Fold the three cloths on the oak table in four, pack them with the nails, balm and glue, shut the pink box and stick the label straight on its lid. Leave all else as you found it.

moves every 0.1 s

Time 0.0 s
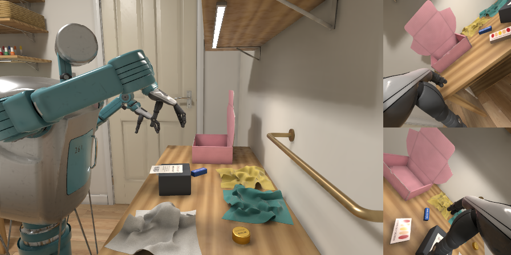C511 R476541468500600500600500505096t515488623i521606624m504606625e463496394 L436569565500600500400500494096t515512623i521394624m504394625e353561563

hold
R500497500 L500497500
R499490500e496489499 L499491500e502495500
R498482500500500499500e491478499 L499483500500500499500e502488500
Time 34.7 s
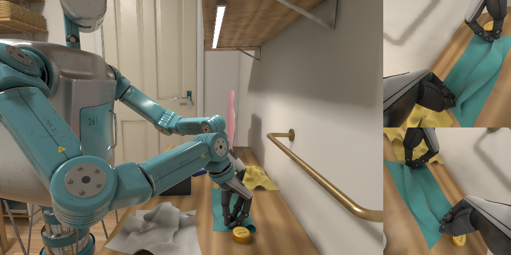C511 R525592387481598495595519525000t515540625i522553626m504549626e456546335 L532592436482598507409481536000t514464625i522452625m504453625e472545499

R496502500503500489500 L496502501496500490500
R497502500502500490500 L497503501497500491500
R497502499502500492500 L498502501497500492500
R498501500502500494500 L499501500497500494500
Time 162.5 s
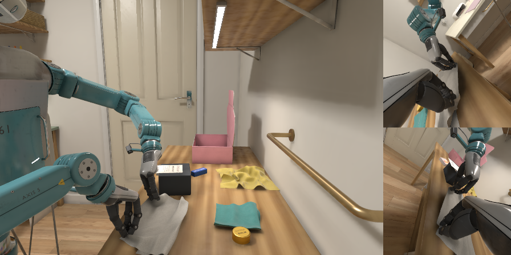C511 R458593379509600497558498581000t514537625i521549625m503547626e408548297 L471587411521597490497510599000t513461624i524456624m504450625e428524500

R502491500 L504494500
R502490500500500499500e505494498 L504494501501499500500
R503490499499500499500 L504495501501498500500
R504491499499500498500 L504495500501498500500
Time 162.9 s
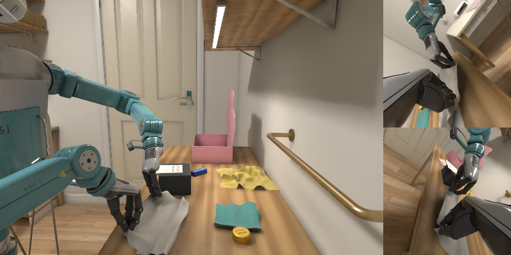C511 R460589379510599496558498581000t514537625i521549625m503546626e410546296 L472585411521597492495510599000t513461624i524456624m504450625e429522500

R505491499499500498500 L504495500502498500500
R505491498m501497498 L504495500502497500500
R506492497499500499500 L504496500
R506493497499500499500 L504496500501498500500
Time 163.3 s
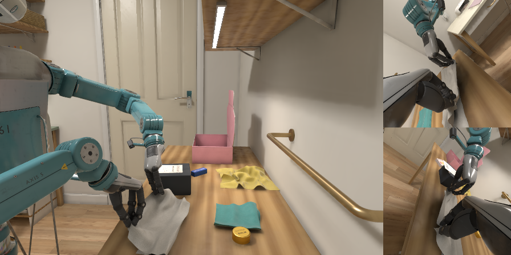C511 R462585378512599495558497581000t514537625i521549625m504547626e411545296 L474583411521598494492507599000t513461624i524456624m504450626e430521499

R506493497499500499500 L504496500501498500500
R506494497499500499500 L504497500501498500500
R506495498499500499500 L503498500501498500500
R504497498499500499500 L502499500
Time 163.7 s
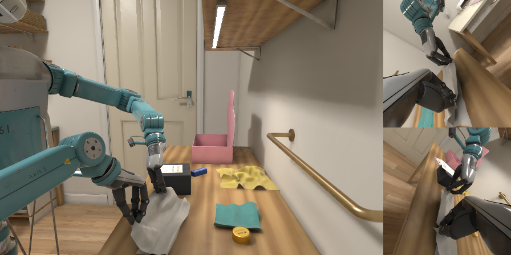C511 R465583377514599493558497581000t514537625i521549625m504547626e413543296 L475581411522598496489506599000t513461624i524456624m504450626e430521498

R503498499 L501499500501499500500
R502499499
hold
hold
R502498499 L503498500
